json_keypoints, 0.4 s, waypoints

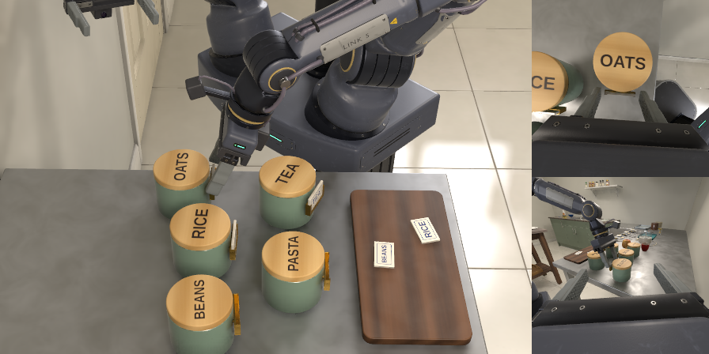R 411 -77 202, 28 95 -11, 96 -27 10, 110. L 452 204 70, 28 -27 -92, -71 -71 0, 64. Camera 1056 937 903, -52 -53 -67, -72 70 0
{"right": {"points": [377.7, -191.3, 214.9, 348.7, -59.3, 195.2, 473.2, -94.1, 208.4]}, "left": {"points": [418.8, 237.3, 180.7, 422.5, 174.8, 70.1, 481.8, 233.9, 70.4]}}

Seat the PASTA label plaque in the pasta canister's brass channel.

{"right": {"points": [377.6, -191.3, 214.8, 348.6, -59.4, 195.2, 473.2, -94.1, 208.4]}, "left": {"points": [418.7, 237.5, 180.5, 438.4, 189.8, 70.4, 466.4, 217.8, 70.4]}}
